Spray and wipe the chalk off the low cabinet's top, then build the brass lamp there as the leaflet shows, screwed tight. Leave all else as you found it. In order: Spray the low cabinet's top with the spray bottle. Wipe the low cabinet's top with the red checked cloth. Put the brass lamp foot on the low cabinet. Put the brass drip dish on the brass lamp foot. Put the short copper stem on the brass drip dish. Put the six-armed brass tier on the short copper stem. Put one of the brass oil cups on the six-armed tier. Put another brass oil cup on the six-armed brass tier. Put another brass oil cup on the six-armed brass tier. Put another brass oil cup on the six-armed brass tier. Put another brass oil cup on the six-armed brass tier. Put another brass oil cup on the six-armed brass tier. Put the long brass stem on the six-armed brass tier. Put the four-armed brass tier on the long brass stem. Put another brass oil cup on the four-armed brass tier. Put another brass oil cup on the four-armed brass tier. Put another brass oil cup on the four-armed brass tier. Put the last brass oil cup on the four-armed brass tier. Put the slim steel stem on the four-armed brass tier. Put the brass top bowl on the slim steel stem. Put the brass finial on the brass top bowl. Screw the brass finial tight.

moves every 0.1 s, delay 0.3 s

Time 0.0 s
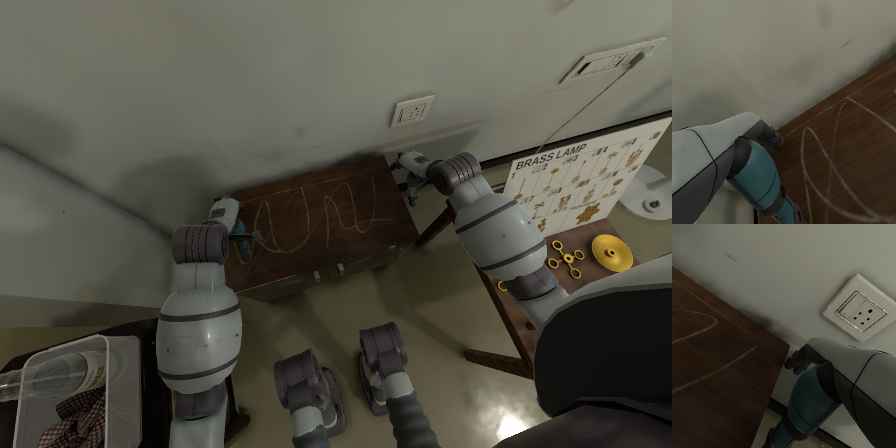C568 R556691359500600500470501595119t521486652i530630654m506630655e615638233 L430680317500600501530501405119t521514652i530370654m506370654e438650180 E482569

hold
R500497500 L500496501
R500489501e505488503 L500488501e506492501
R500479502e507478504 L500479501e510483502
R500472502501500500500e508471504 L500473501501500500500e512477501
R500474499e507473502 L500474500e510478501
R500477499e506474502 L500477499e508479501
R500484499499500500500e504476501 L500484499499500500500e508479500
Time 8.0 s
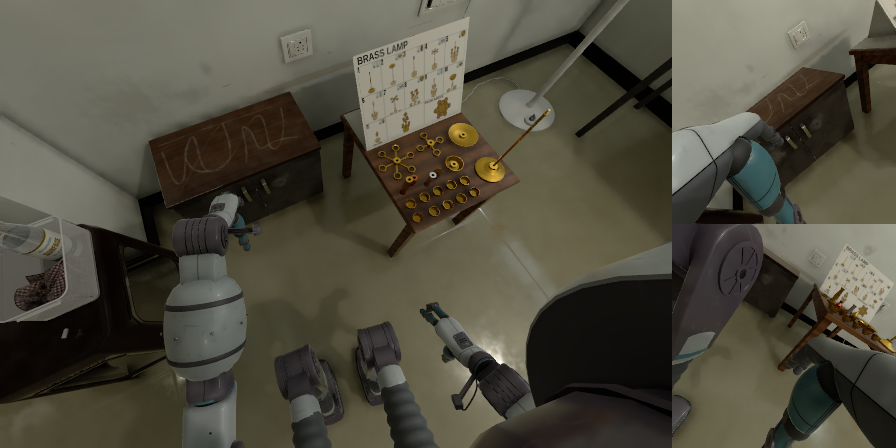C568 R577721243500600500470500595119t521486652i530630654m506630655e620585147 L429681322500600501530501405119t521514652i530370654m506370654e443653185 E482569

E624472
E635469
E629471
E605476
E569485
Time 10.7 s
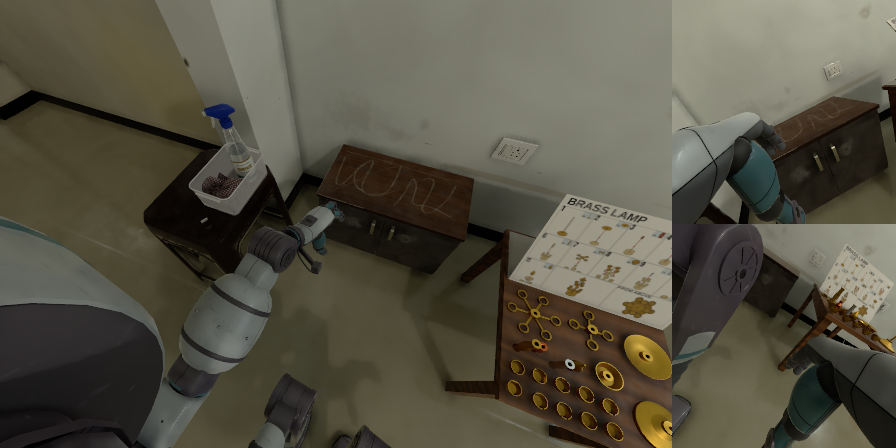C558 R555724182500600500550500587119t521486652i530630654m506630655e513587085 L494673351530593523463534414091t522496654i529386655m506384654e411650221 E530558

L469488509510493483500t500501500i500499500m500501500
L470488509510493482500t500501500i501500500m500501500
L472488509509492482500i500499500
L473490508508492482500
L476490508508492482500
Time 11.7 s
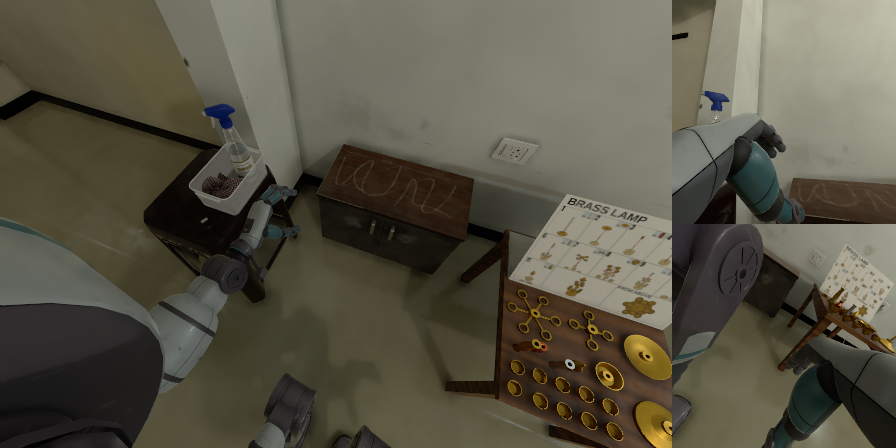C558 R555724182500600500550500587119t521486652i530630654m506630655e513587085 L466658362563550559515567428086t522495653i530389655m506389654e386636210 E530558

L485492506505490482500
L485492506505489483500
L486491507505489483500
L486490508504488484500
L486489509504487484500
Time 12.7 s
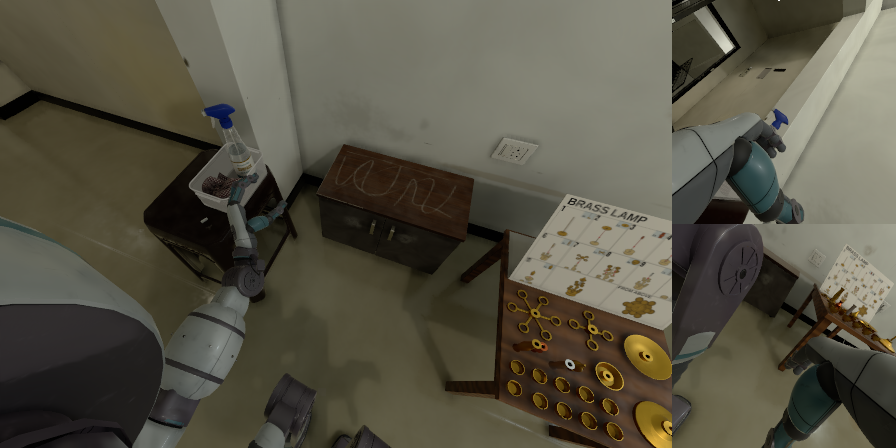C558 R555724182500600500550500587119t521486652i530630654m506630655e513587085 L449647369551502586574551456086t522495653i530389655m506389654e409645205 E530558

hold
hold
hold
hold
hold
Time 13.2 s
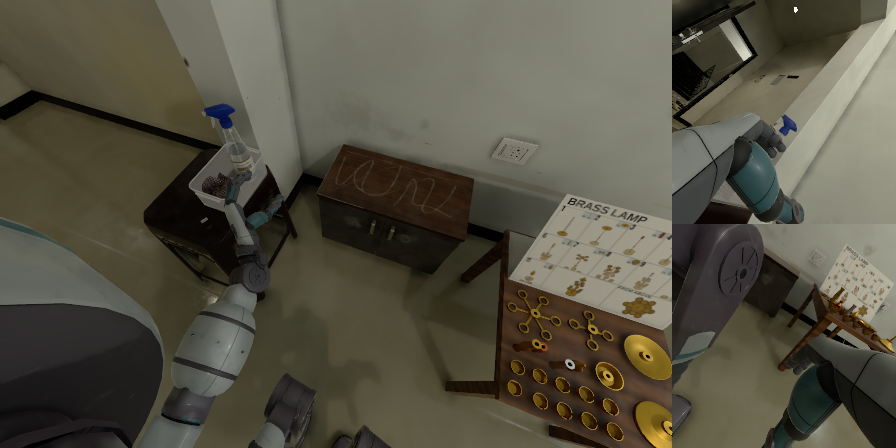C558 R555724182500600500550500587119t521486652i530630654m506630655e513587086 L447645371544497590580547462086t522495653i530389655m506389654e417647205 E530558

Le486498504
Le475496508
Le469494510
Le470494511
Le469493512
Le468493514
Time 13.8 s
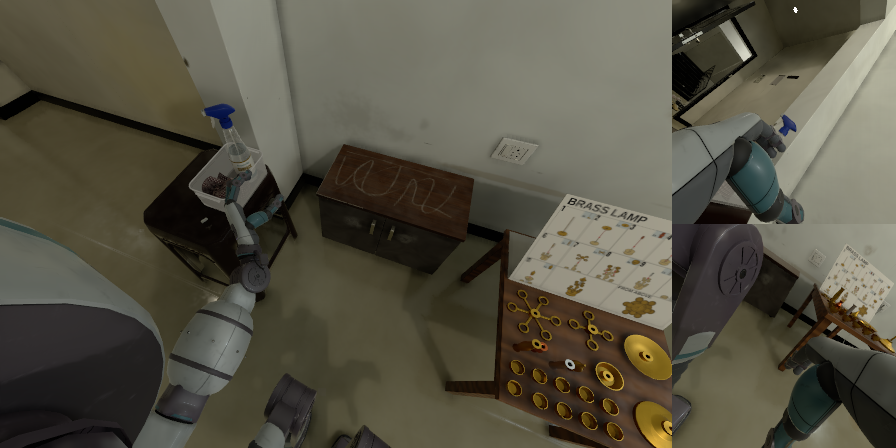C558 R555724182500600500550500587119t521486652i530630654m506630655e513587085 L447645371544497590580547462086t522495653i530389655m506389654e412646207 E530558

Le468492516
Le468491517
Le468490518
Le468490520
L499499502500498499500e479494516
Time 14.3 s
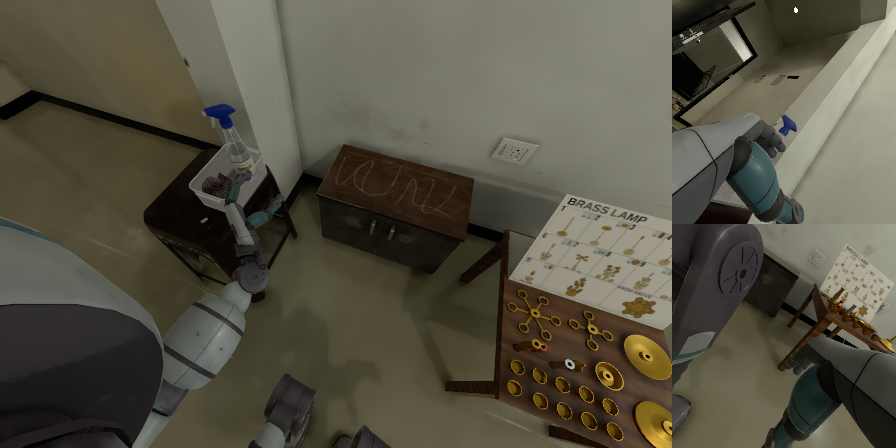C558 R555724182500600500550500587119t521486652i530630654m506630655e513587086 L447645371544497590580546462086t522495653i530389655m506389654e397643213 E530558

L496495505500495497500
L493491508500490494500
L491488511499486492500e536517498
L489486513499484491500e533517506
L488485514499483490500e526515515
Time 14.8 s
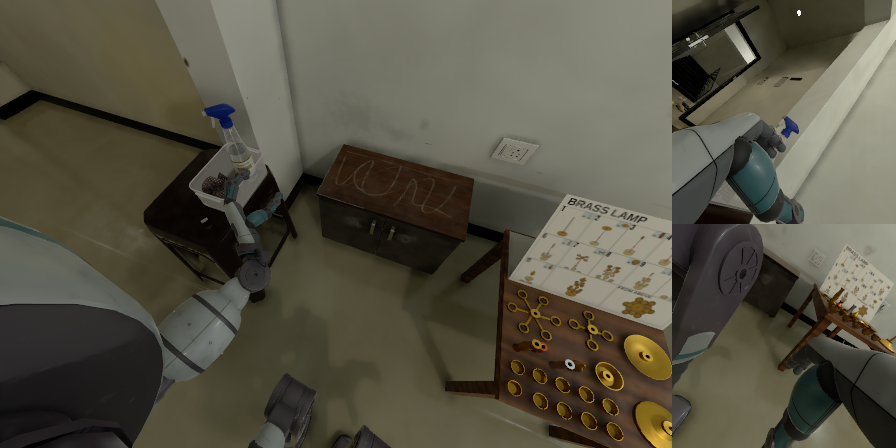C558 R555724181500600500550500587119t521486652i530630654m506630655e513587085 L446644372540496592583544466086t522495653i530389655m506389654e387640221 E530558

L488486514499483490500e523513521
L489486514499482490500e522513525
L488485514500482490500e521512529
L488485515500483490500e520511532
L488485515499483490500e520509534
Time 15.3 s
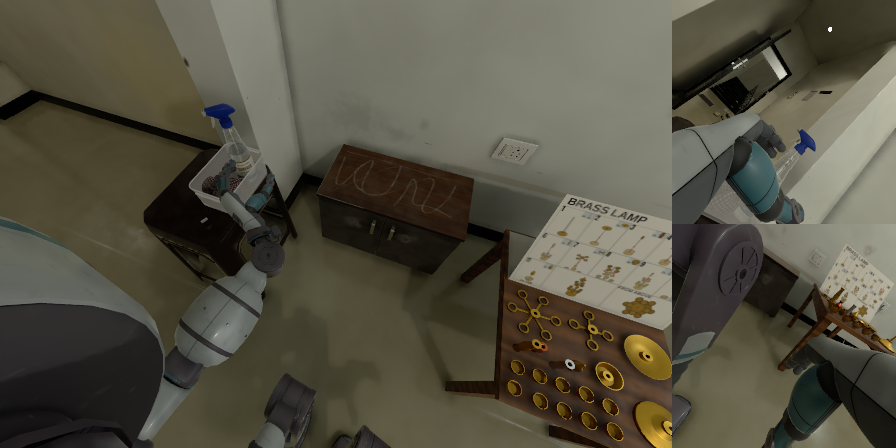C558 R555724182500600500550500587119t521486652i530630654m506630655e513587085 L439637379513493599595529489086t522495653i530389655m506389654e401647225 E530558

L488485515499483491500e519508537
L488485515499482491500e518507540
L488485516499483490500e522506541
L489485515499484490500e524505538
L490488512499486492500e516502535
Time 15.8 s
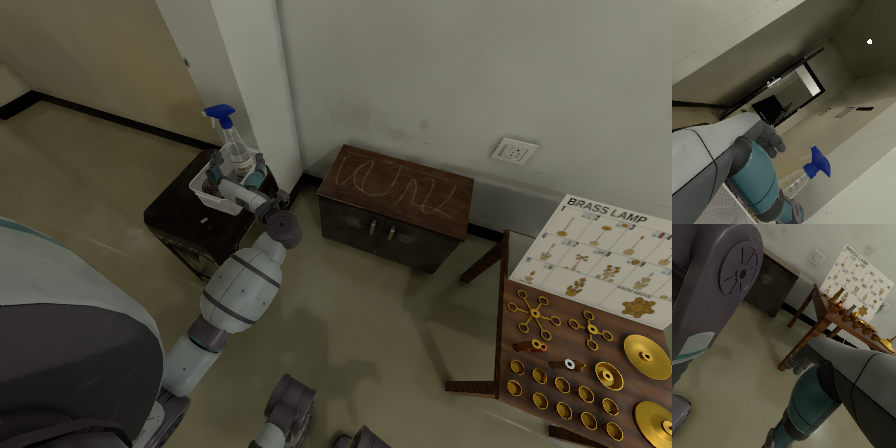C558 R555724182500600500550500587119t521486652i530630654m506630655e513587086 L431630386483494598598513518086t522495653i530389655m506389654e410652240 E530558

L493492508499490495500e506499528
Le500498516
L499499501
L500500500500500500500
L500499500
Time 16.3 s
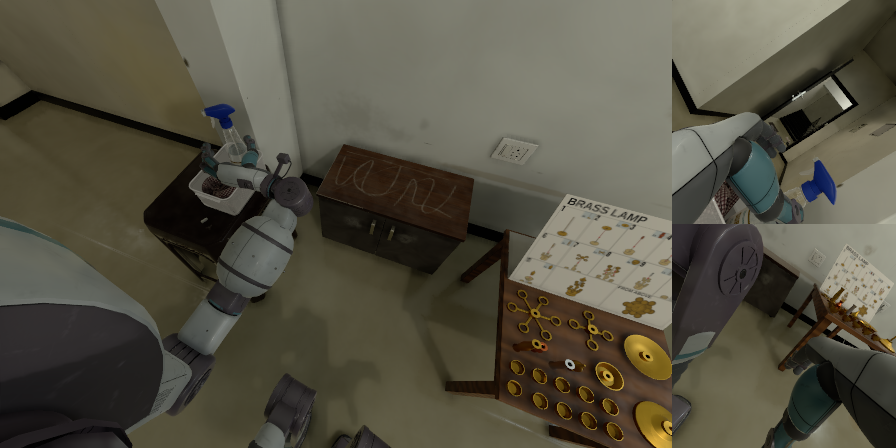C558 R555724181500600500550500587119t521486652i530630654m506630655e513587085 L425624391461500592592500539086t522495653i530389655m506389654e418654258 E530558

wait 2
L497499510
L494497521
L491496529
L491497529
L490498526
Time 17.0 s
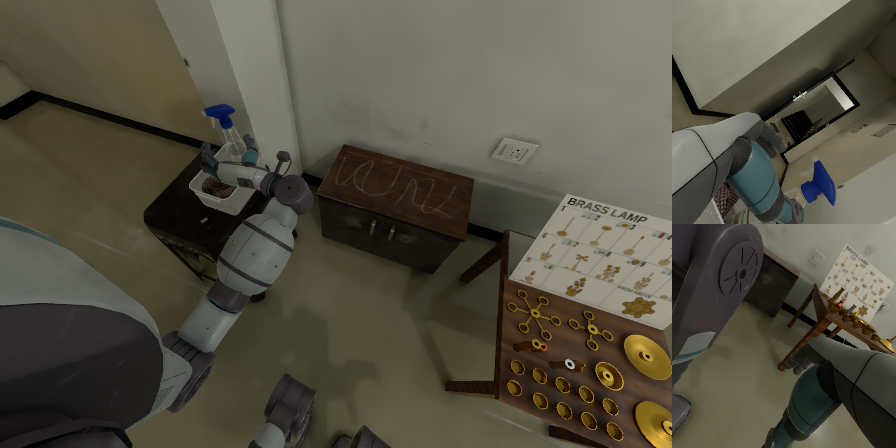C558 R555724182500600500550500587119t521486652i530630654m506630655e513587086 L425624392460500592592500540086t522495653i530389655m506389654e418654260 E530558

L491499523e497496519
L491499520e496496517
L492500518e498496514
L495500511e500498508
Le500499503
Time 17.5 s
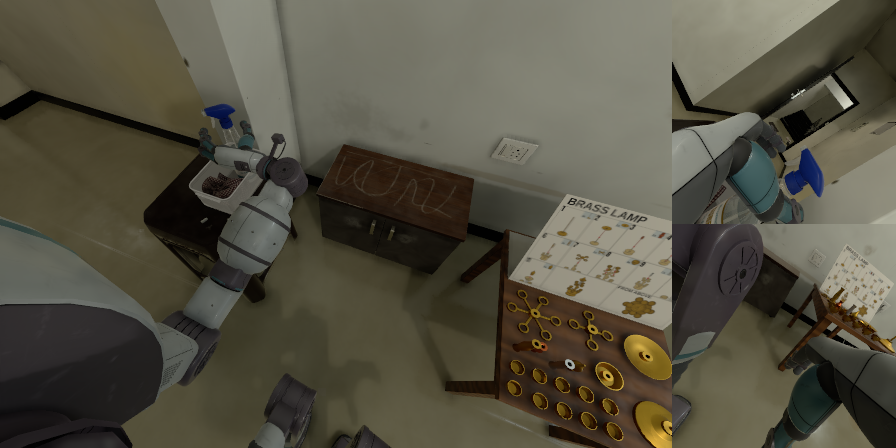C558 R555724182500600500550500587119t521486652i530630654m506630655e513587086 L421623406460499592592500540086t522495653i530389655m506389654e419652271 E530558

hold
hold
L505500502t500497500i500502500m500503500
L509500504t500496500i500504500m500505500
Lt500496500m500505500
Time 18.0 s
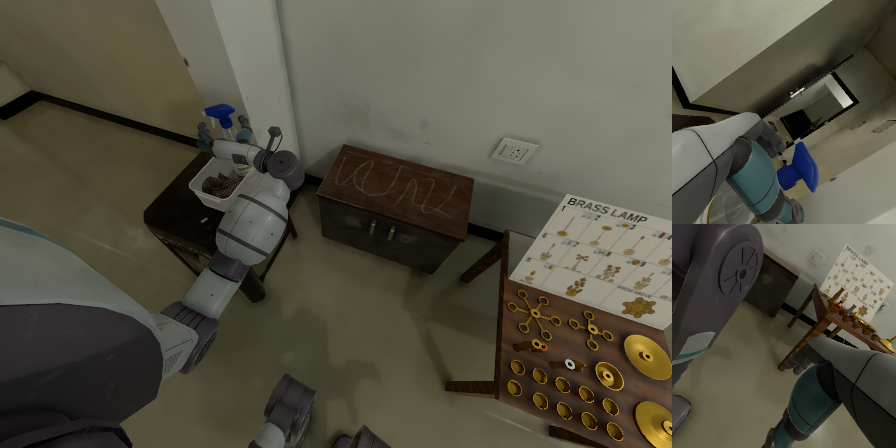C558 R555724182500600500550500587119t521486652i530630654m506630655e513587086 L419623411460500592592500540086t522495653i530389655m506389654e418651274 E530558

L503501501t500496500i500504500m500505500
Lt500496500i500504500m500505500
Li500504500m500505500
Lt499496500i500499500m500505500
Lt499496500m500505500
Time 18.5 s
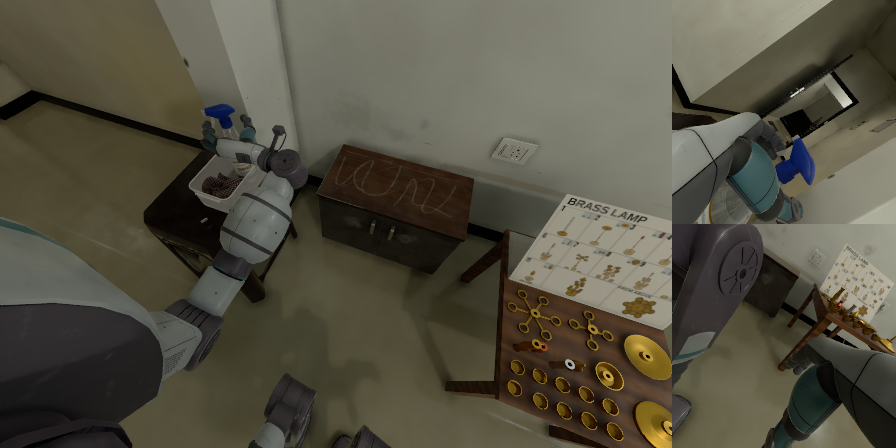C558 R555724182500600500550500587119t521486652i530630654m506630655e513587085 L421623412460500592592500540077t522491653i530393655m506394654e420651276 E530558

L500500500t500496500m500505500
Lt500496500i500499500m500505500
Lt500496500m500505500
Lt500496500m500505500
Lt500497500i500499500m500505500
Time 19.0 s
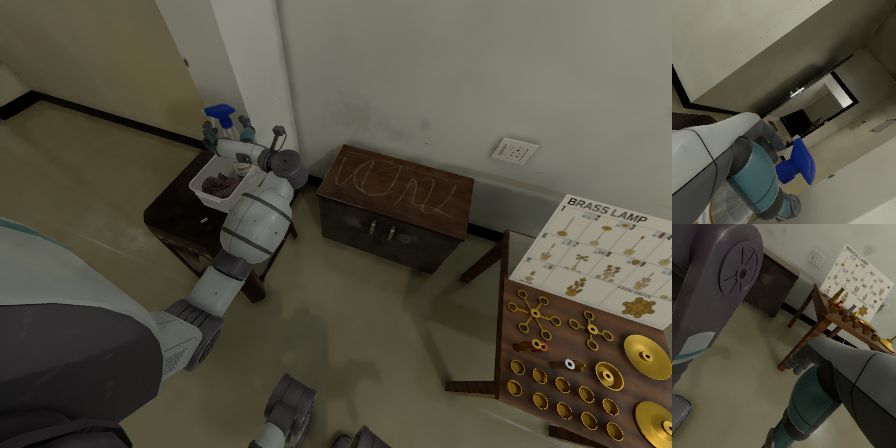C558 R555724182500600500550500587119t521486652i530630654m506630655e513587085 L421623412460500592592500540068t521485653i530392655m506402655e420651276 E530558

Lt500497500m500505500
Lt500497500m500505500
Lt500496500m500505500
Li500499500m500505500
Lt500496500m500505500
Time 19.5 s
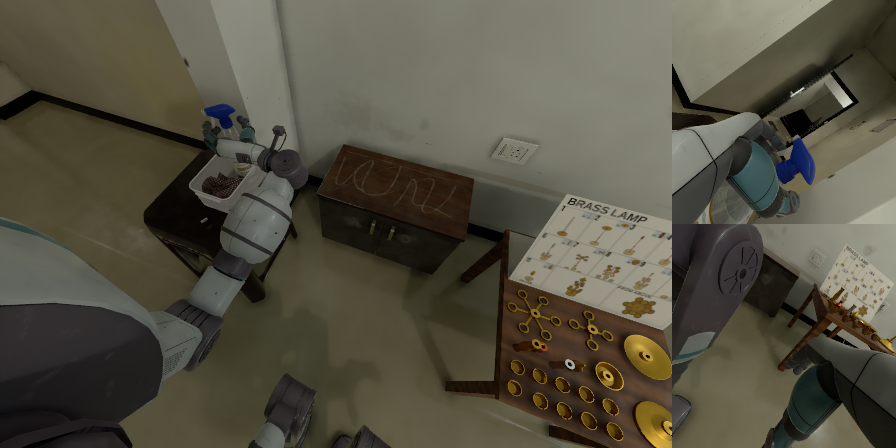C558 R555724182500600500550500587119t521486652i530630654m506630655e513587085 L421623412460500592592500540060t522480653i530391655m506410655e420651276 E530558

Lm500505500
Lt500496500i500499500m500505500
Lt500496500m499500500
Lt500496500
Lt500496500i500499500m500498500
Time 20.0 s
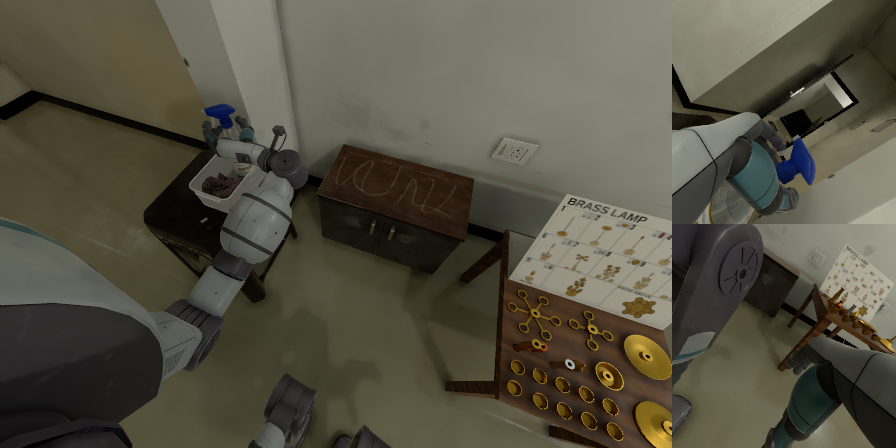C558 R555724182500600500550500587119t521486652i530630654m506630655e513587085 L421623412460500592592500540052t522476653i530390655m506417655e420651276 E530558

Lt500496500
Lt499496500
Lt499496500i500499500
Lt500496500
Lt500496500
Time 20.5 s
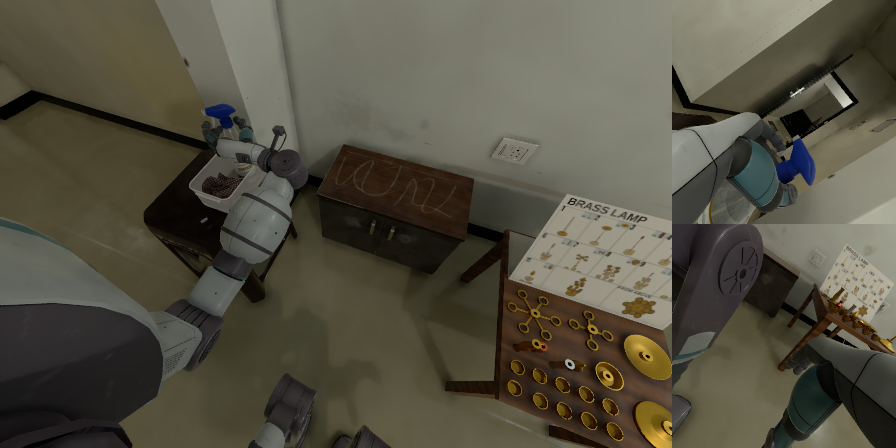C558 R555724182500600500550500587119t521486652i530630654m506630655e513587086 L421623412460500592592500540047t522470654i530389655m506416655e420651276 E530558

Li500499500
Lt500499499i500501500m500502499
Lt500496498i500503500m500504499
Lt501493497i500506500m500505498
Lt501493498m500504499
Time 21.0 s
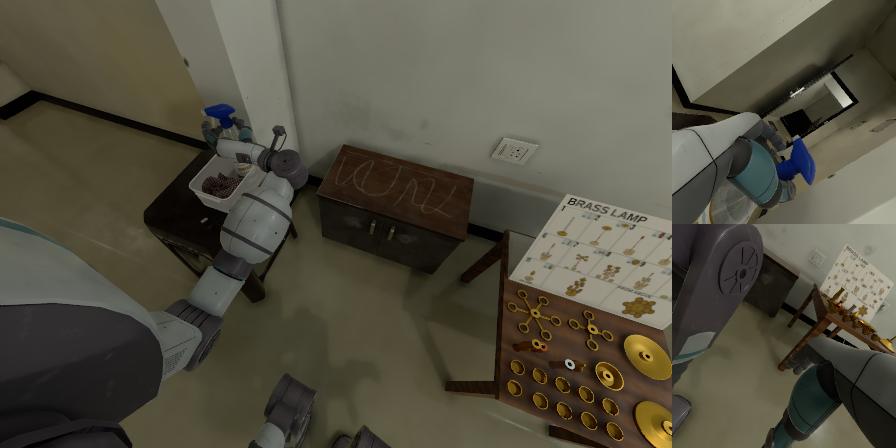C558 R555724182500600500550500587119t521486652i530630654m506630655e513587085 L421623412460500592592500540043t521466654i530388655m506416655e420651276 E530558

hold
Lm500504499
Lt500497499i500501500m500502499
Lt501500500i500499500m500499500
Lt500501500
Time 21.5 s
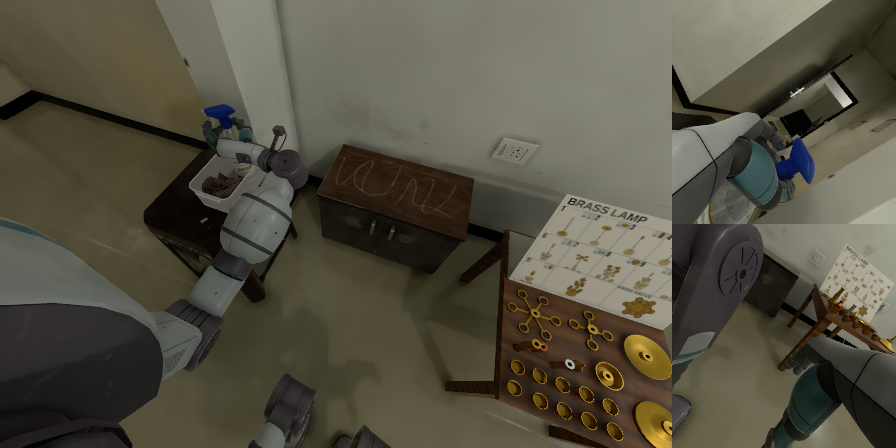C558 R555724182500600500550500587119t521486652i530630654m506630655e513587085 L421623412460500592592500540039t522464652i530393655m506417655e420651276 E530558

Li500499500m500499500
Lt500501500i500499500m500499500
Lt500501500i500498500m500498500
Lt500506500i500495500m500495500
Lt500516501i500491500m500488500
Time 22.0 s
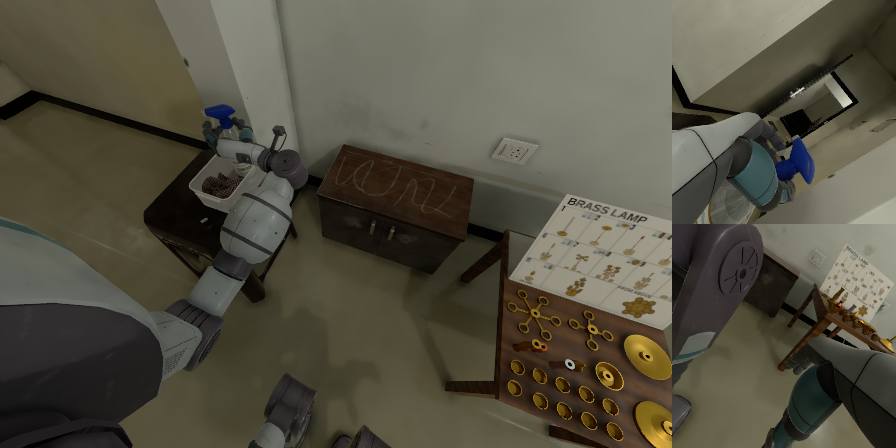C558 R555724182500600500550500587119t521486652i530630654m506630655e513587085 L421623412460500592592500540041t521465652i530392655m506416655e420651276 E530558

Lt500520501i500489500m500483500
Lt500520501i500488500m500482500
Lt500516500i500490499m500484500
Li500494499
Li500499500
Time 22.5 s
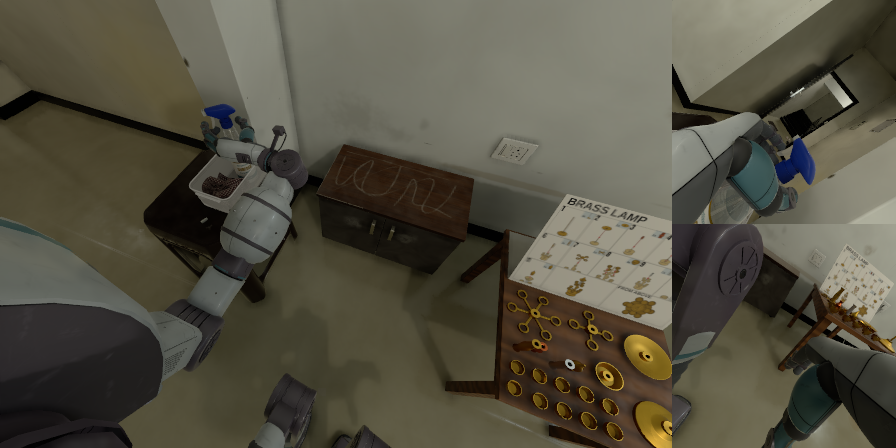C558 R555724182500600500550500587119t521486652i530630654m506630655e513587085 L421623412460500592592500540065t521479653i530382655m506405655e420651276 E530558

Li500499500
Li500501500
Li500502500
hold
Li500499499
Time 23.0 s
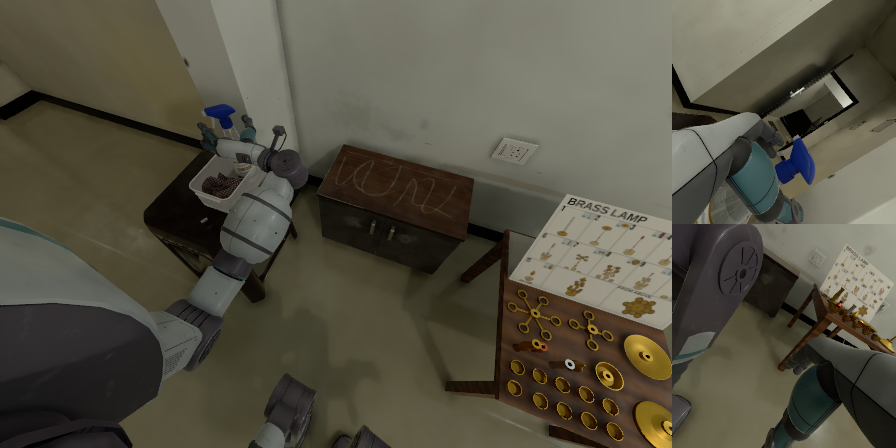C558 R555724182500600500550500587119t521486652i530630654m506630655e513587085 L421623412460500592592500540094t521495653i530373654m506389655e420651276 E530558

Li500495498
hold
Li500497498
Li500496498
Li500496498
Li500499498
hold
Li500499498
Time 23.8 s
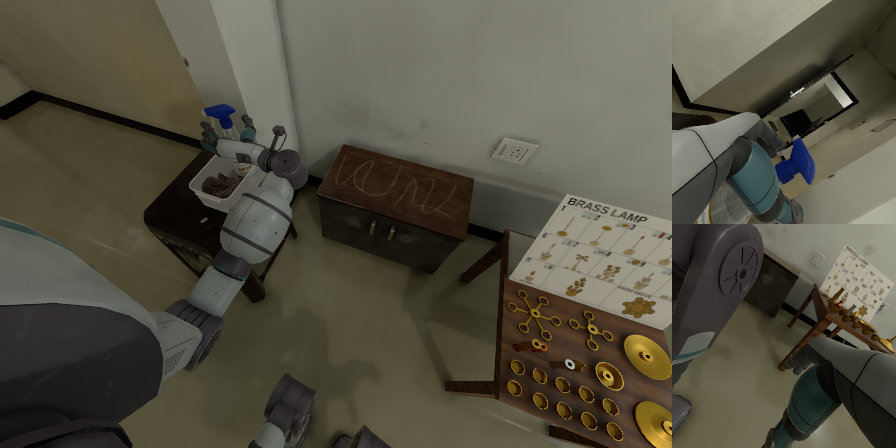C558 R555724182500600500550500587119t521486652i530630654m506630655e513587085 L421623412460500592592500540089t521495653i529382657m506389655e420651276 E530558

Li500503499
hold
Li500505500
Li500503500
Li500503500
Li500503500
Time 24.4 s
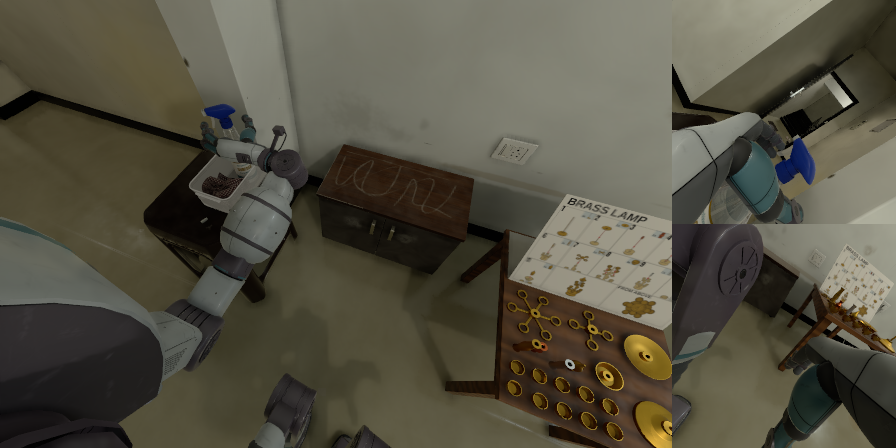C558 R555724182500600500550500587119t521486652i530630654m506630655e513587085 L421623412460500592592500540088t521495653i529384655m506389655e420651276 E530558

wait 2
L503500490
L506500479
L509500470
L509500468e496504476
L508500470e496503478
L506500475e497503482
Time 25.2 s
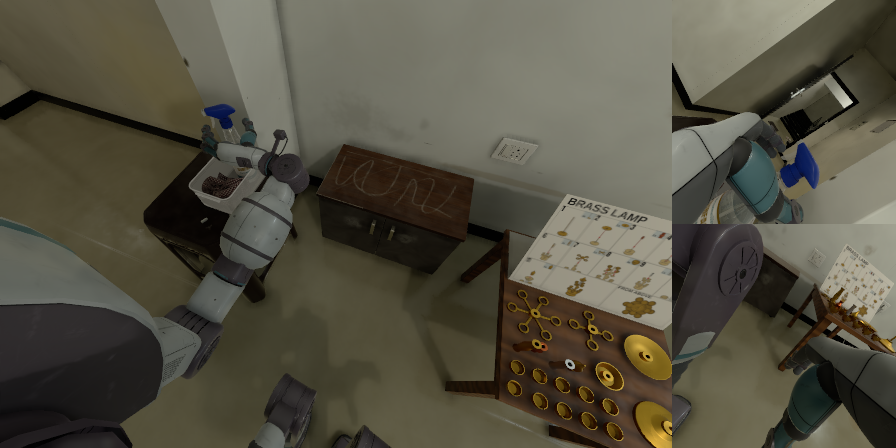C558 R555724181500600500550500587119t521486652i530630654m506630655e513587085 L422623406460500592592500540086t521495653i529389655m506389655e420652272 E530558

L504500485e500502489
hold
hold
hold
L500500500
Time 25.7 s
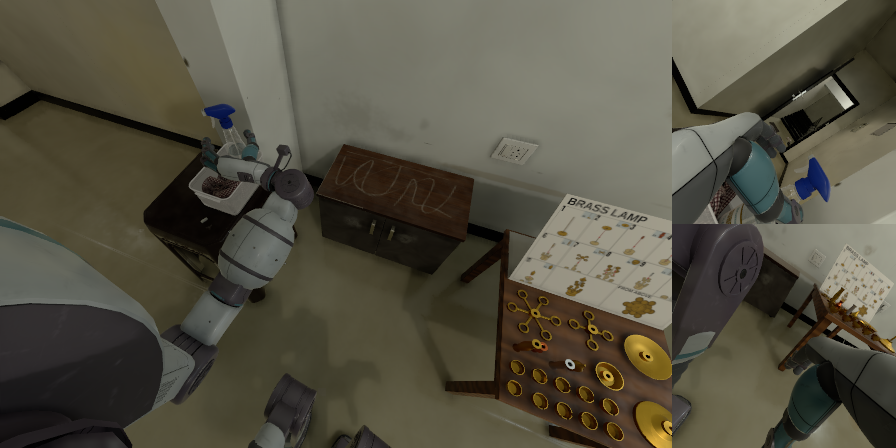C558 R555724182500600500550500587119t521486652i530630654m506630655e513587086 L426623395461500592592500539086t521495653i529389655m506389655e419653263 E530558

L499500501
L495500507
L491501515
L488501520
L488501522
L489500521
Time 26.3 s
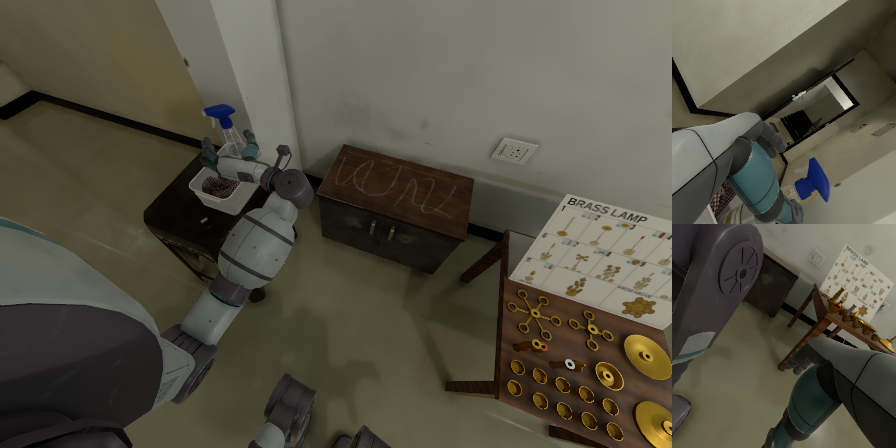C558 R555724182500600500550500587119t521486652i530630654m506630655e513587086 L425623396460500592592500540086t521495653i529389655m506389655e419653263 E530558

L491500520e497496516
L492500518e496496515
L493500516
L496500509
L498499504
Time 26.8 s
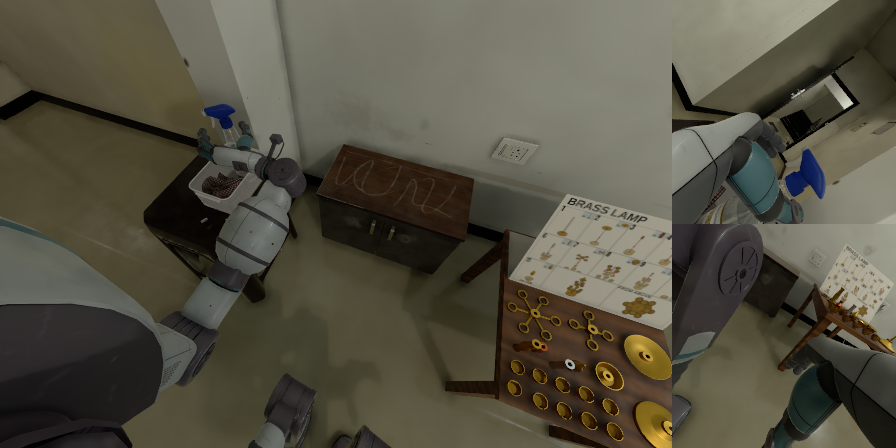C558 R555724182500600500550500587119t521486652i530630654m506630655e513587085 L420623406460499592592500540086t521495653i529389655m506389655e418652270 E530558

hold
hold
hold
L505500502t500497500i500502500m500503500
L508500503t500495500i500504500m500505500
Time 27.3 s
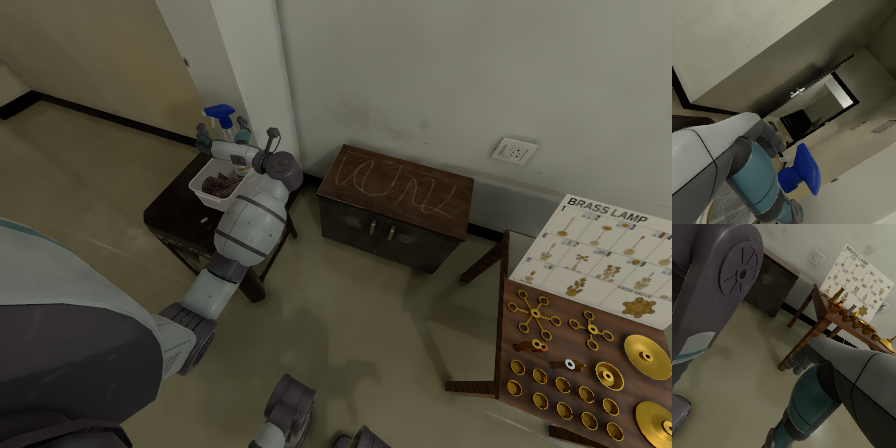C558 R555724182500600500550500587119t521486652i530630654m506630655e513587085 L418623410460500592592500540086t521495653i529389655m506389655e417651274 E530558

L508500503
Lt500495500i500504500m500505500
Lt500496500i501504500m500505500
Lt500496500m500505500
Lt500496500i500504500m500505500
Lt500496500i500504500m500505500
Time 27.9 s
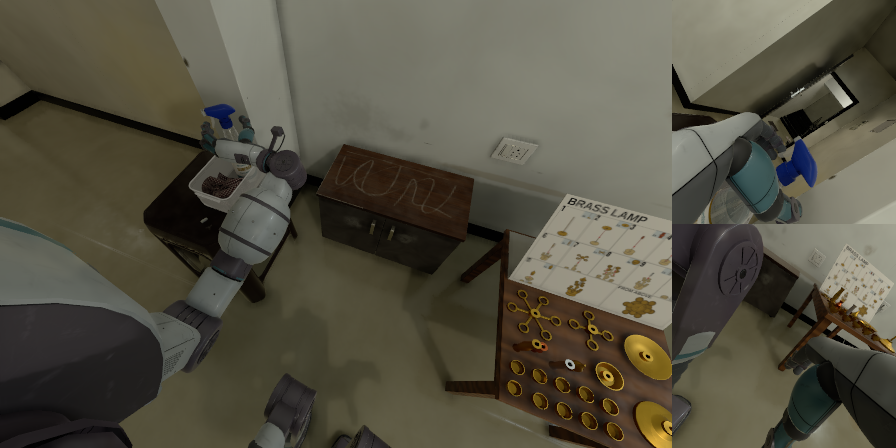C558 R555724181500600500550500587119t521486652i530630654m506630655e513587085 L420623411460500592592500540077t521490653i529393655m506394655e419651275 E530558

Lt500496500i500504500m500505500
Lt500496500i500499500m500505500
Lt500496500m500505500
Lt500496500m500505500
Lt500496500m500505500
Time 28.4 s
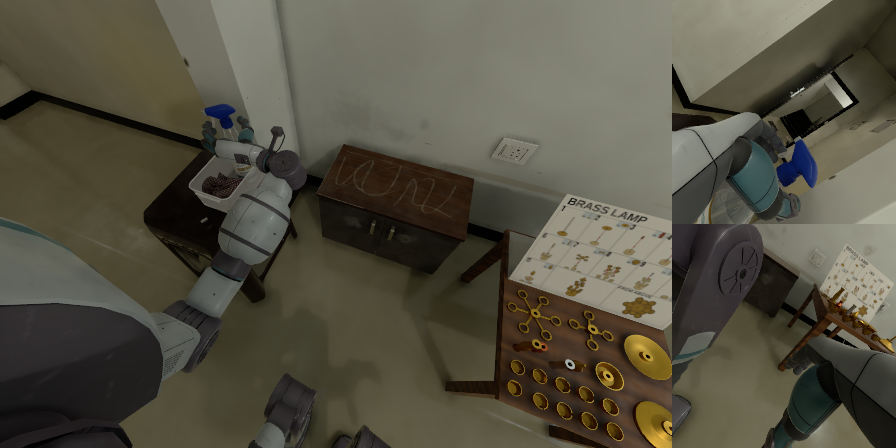C558 R555724182500600500550500587119t521486652i530630654m506630655e513587085 L420623411460500592592500540064t521484653i530398655m506402655e419651275 E530558

Lt500496500m500505500
Lt500496500m500505500
Lm500506500
Lt500497500m500505500
Lt500497500m500506500
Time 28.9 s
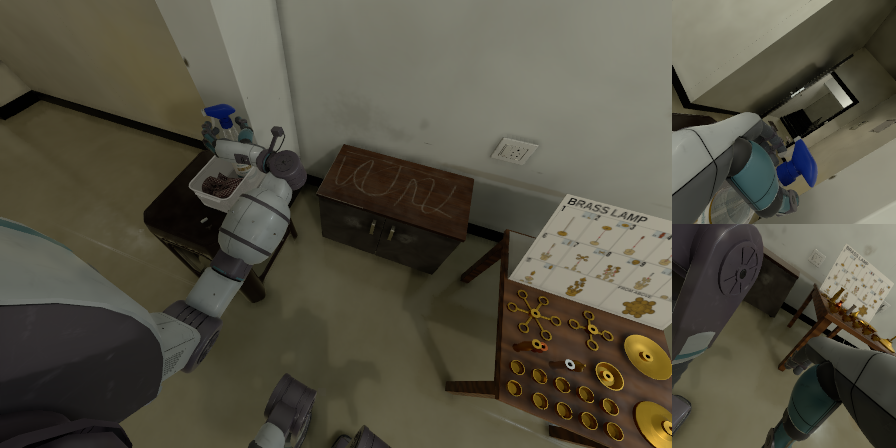C558 R555724182500600500550500587119t521486652i530630654m506630655e513587085 L420623411460500592592500540056t521479653i530396655m506409655e419651275 E530558

Lt500497500m500506500
Lt500497500m500506500
Lt500496500m500506500
Lm500501500
Lt500496500
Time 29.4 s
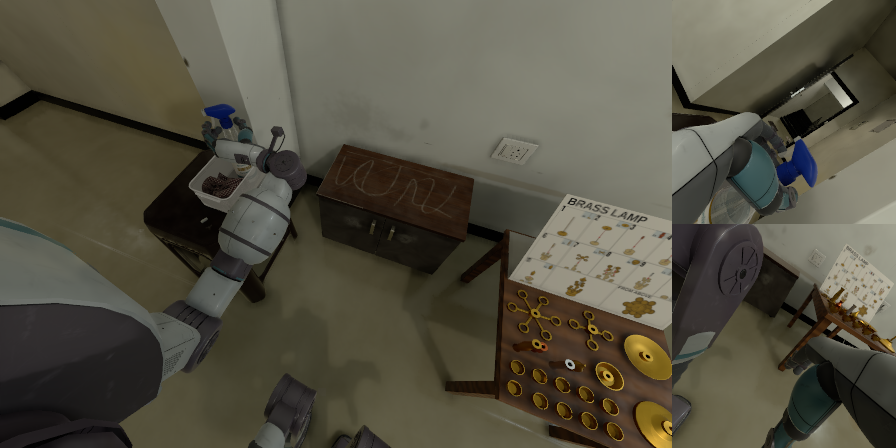C558 R555724182500600500550500587119t521486652i530630654m506630655e513587085 L420623411460500592592500540047t521474653i530396655m506418655e419651275 E530558

Lt500499500i500501500m500502499
Lt500497499i500503500m500504499
Lt500494498i500506499m500506498
Lt501493498
Lt501492499i500505500m500505499
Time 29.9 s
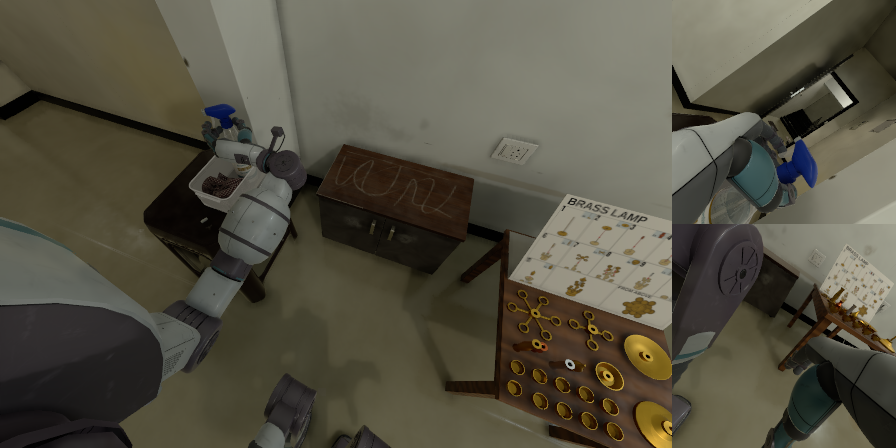C558 R555724182500600500550500587119t521486652i530630654m506630655e513587085 L420623411460500592592500540042t521470653i530396655m506420655e419651275 E530558

Lm500505499
Lt501492499
Lt501491499
hold
hold
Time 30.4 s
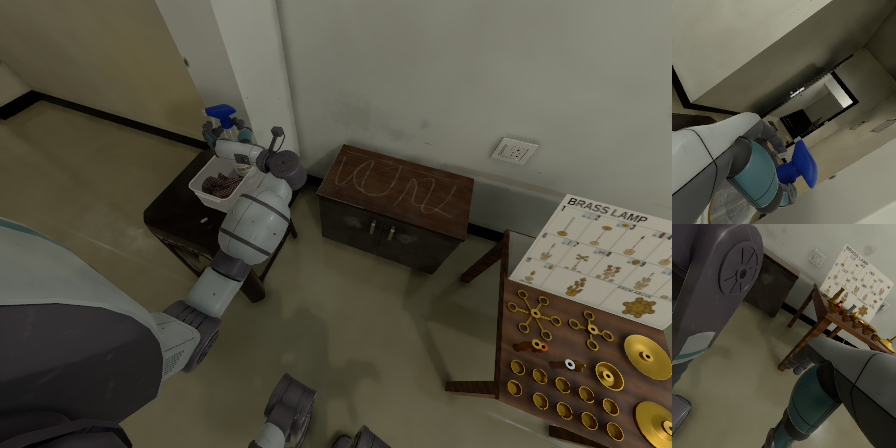C558 R555724182500600500550500587119t521486652i530630654m506630655e513587085 L420623411460500592592500540039t521470653i530399655m506423655e419651275 E530558

Lt501489497i500506499m500505498
L500499500t501492498i500504499m500504498
L500496500
L500492500i500504500
L500486500
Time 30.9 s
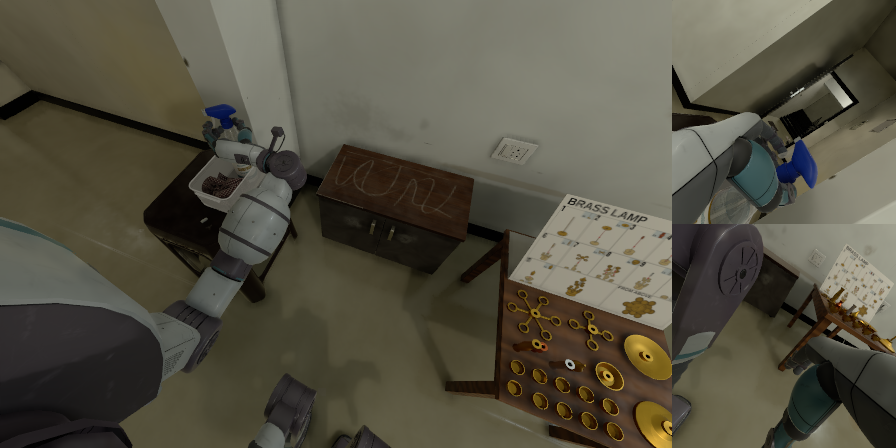C558 R555723181500600500550500587119t521486652i530630654m506630655e513587085 L420623411460500592592500540038t521469653i530399655m506423655e419651275 E530558

L500478500t503491498i500506500
L500466500t504490498m500504499e498496510
L500455500t504488498i500507500e498495514
L500448500e499494518
L500448499i500508499m500506498e501495519
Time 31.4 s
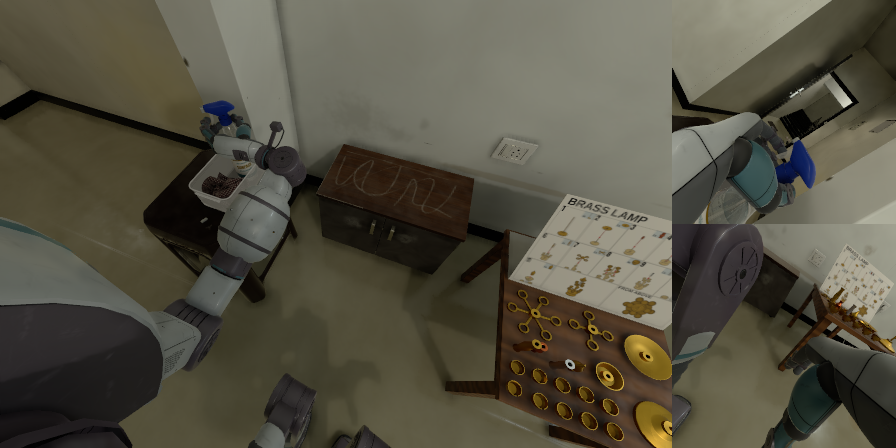C558 R555723181500600500550500587119t521486652i530630654m506630655e513587085 L420619411460500592592500540037t520469653i530399654m506424654e420651276 E530558

L500448499e502494521
L503449499e503493521
L514458495500504500500e503495513
L528471489499510500500e503500502
L541489482498515499500e502506487
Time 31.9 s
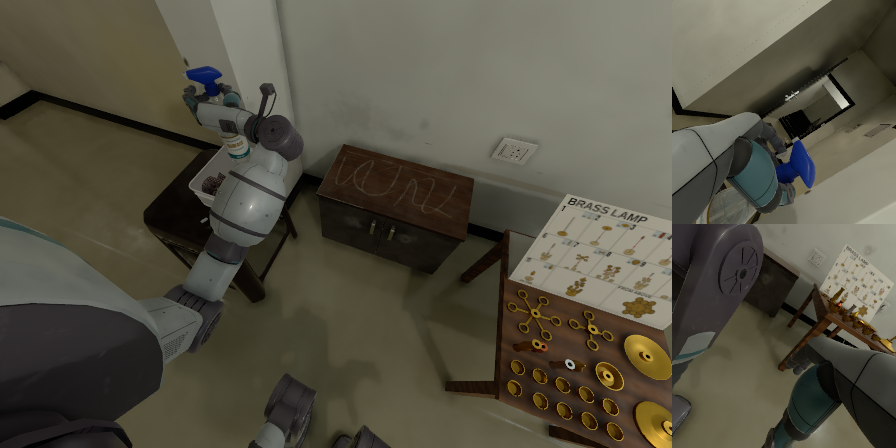C558 R555724181500600500550500587119t521486652i530630654m506630655e513587085 L420595411460500592592500540037t520469653i530400654m506424655e419648284 E530558

L549502479498517499500e500508479
L553510478498518499500e499508475
L553513479497518499500t505487498i500507500e498507475
L552513479497519498500e498506476
L552513479498519498500e496505478
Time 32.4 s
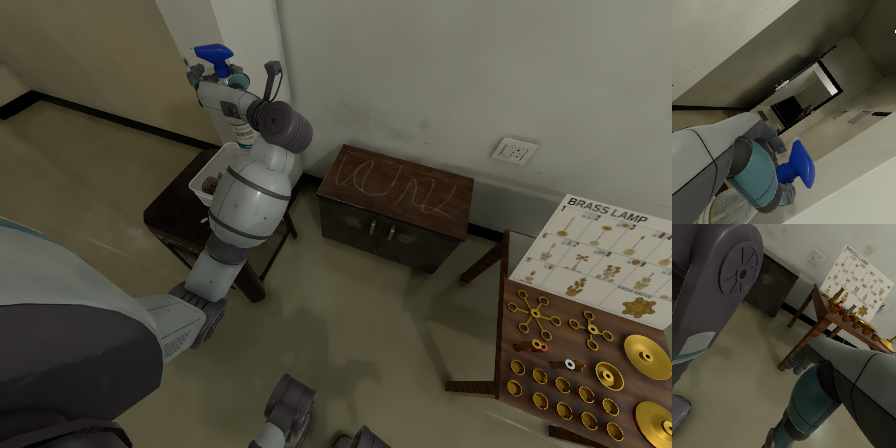C558 R555724181500600500550500587119t521486652i530630654m506630655e513587085 L435584405477503597597500523037t520469653i530400654m505424655e421649284 E530558

L552515479498519498500e495505479
L552517479498519498500e495504480
L551518479498519497500e494503480
L550521479498519496500e493502480
L549522479498519495500e491501481
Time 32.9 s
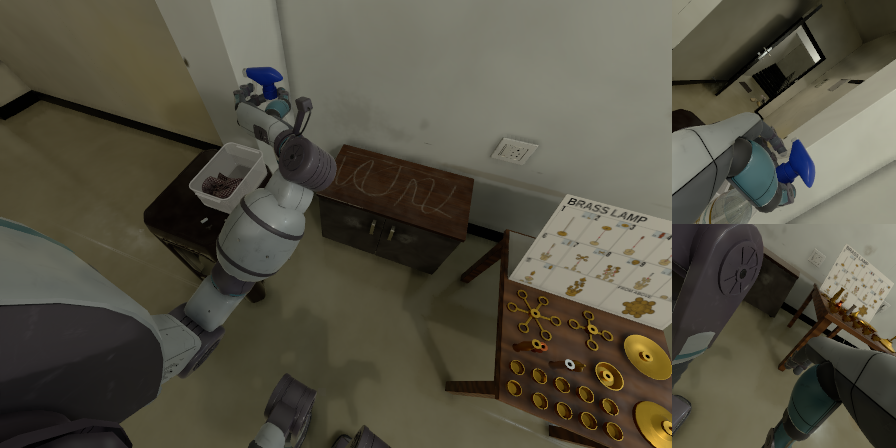C558 R555724181500600500550500587119t521486652i530630654m506630655e513587085 L463591395508508599600498492037t520469653i529400654m505424655e420652272 E530558

L548525479498519495500
L548527479498518495500
L547529479499518494500
L546530480499518493500
L544532480499518493500
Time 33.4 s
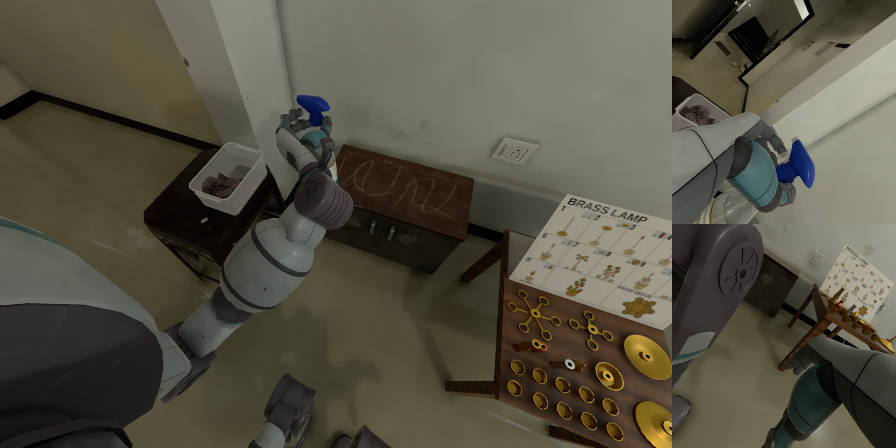C558 R555724181500600500550500587119t521486652i530630654m506630655e513587085 L489601384539509592592491462037t520469653i529400654m505424655e417653263 E530558

L544534480498518492500t506488497
L543535479498517492500
L543536480499516493500
L543537480499516494500
L542539481498516495500
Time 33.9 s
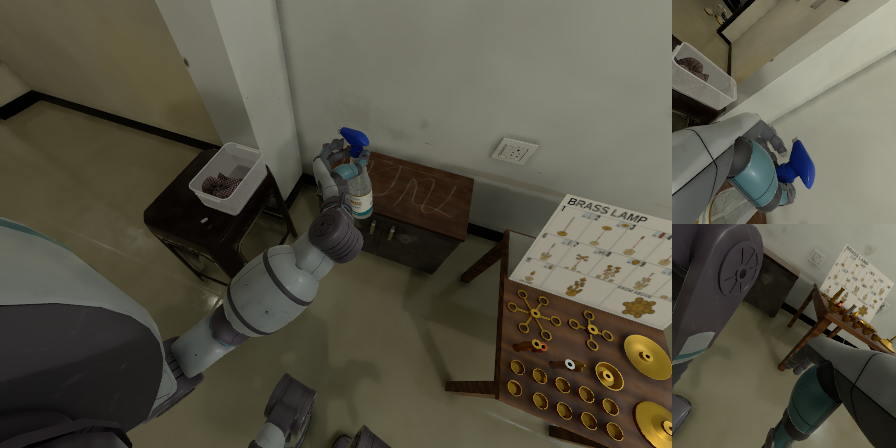C558 R555724181500600500550500587119t521486652i530630654m506630655e513587085 L513616374565504576576482437037t520469653i530400655m505424655e413653255 E530558

L541539481498515496500
L541540482498514496500
L541540482499514497500
L541540482498514498500
L540541483498513499500
